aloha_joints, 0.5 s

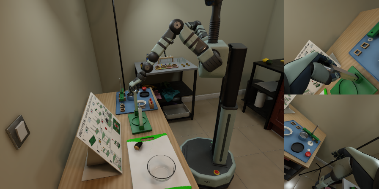R joints 157 59 44 127 54 -2 -32, 465 -234 1157, 6 10 -99, 98 17 8, 81, tips 13 -10 103, 18 89 104, 3 90 105, -11 90 102. L joints 139 -9 -20 110 -7 5 24, 550 310 1037, 2 0 -100, -90 -44 -2, 14, tips 14 -24 104, 19 -51 106, 4 -51 105, -8 -36 46. Torso joints 798. Base. Camera 196 1257 1529, 27 -85 -45, -96 -27 -7
[2.425, -0.149, -0.353, 1.916, -0.113, 0.083, 0.420, 0.18, 0.014, -0.024, 0.104, 0.019, -0.051, 0.106, 0.004, -0.051, 0.105, -0.008, -0.036, 0.046, 2.739, 1.025, 0.762, 2.209, 0.943, -0.041, -0.567, 1.00, 0.013, -0.010, 0.103, 0.018, 0.089, 0.104, 0.003, 0.090, 0.105, -0.011, 0.090, 0.102, 0.798, 0.000, 0.000, 0.000]

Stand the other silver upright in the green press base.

[2.394, -0.135, -0.350, 1.915, -0.117, 0.119, 0.416, 0.00, 0.015, -0.045, 0.097, 0.018, -0.040, 0.101, 0.005, -0.041, 0.100, -0.008, -0.036, 0.046, 2.740, 1.025, 0.762, 2.210, 0.943, -0.041, -0.566, 1.00, 0.013, -0.010, 0.103, 0.018, 0.089, 0.104, 0.003, 0.090, 0.105, -0.011, 0.090, 0.102, 0.798, 0.000, 0.000, 0.000]
